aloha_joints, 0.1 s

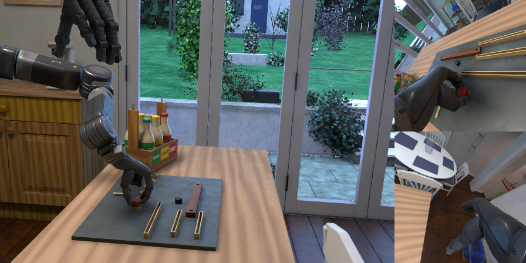R joints 114 38 -80 70 -110 95 -133, 595 -289 460, 0 0 -100, 94 -34 0, 96, tips 15 -12 123, 21 106 124, 4 106 125, -13 107 122, -28 104 102. L joints 79 25 -102 90 45 -89 119, 523 145 42, 0 0 -100, -71 -70 0, 22, tips 16 -27 124, 24 -64 125, 6 -64 126, -10 -41 58, -21 -40 52. Torso joints 322. Base. Camera 898 -899 494, -19 96 -23, 98 21 4
[1.373, 0.434, -1.786, 1.575, 0.778, -1.557, 2.070, 0.23, 0.016, -0.027, 0.124, 0.024, -0.064, 0.125, 0.006, -0.064, 0.126, -0.010, -0.041, 0.058, -0.021, -0.040, 0.052, 1.987, 0.658, -1.393, 1.224, -1.927, 1.659, -2.313, 1.00, 0.015, -0.012, 0.123, 0.021, 0.106, 0.124, 0.004, 0.106, 0.125, -0.013, 0.107, 0.122, -0.028, 0.104, 0.102, 0.322, 0.000, 0.000, 0.000]

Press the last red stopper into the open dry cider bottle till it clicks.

[1.406, 0.456, -1.778, 1.605, 0.810, -1.585, 2.069, 0.08, 0.016, -0.039, 0.121, 0.023, -0.059, 0.123, 0.006, -0.058, 0.123, -0.010, -0.041, 0.057, -0.021, -0.041, 0.051, 1.982, 0.661, -1.394, 1.230, -1.928, 1.656, -2.309, 1.00, 0.015, -0.012, 0.123, 0.021, 0.106, 0.124, 0.004, 0.106, 0.125, -0.013, 0.107, 0.122, -0.028, 0.104, 0.102, 0.324, 0.000, 0.000, 0.000]
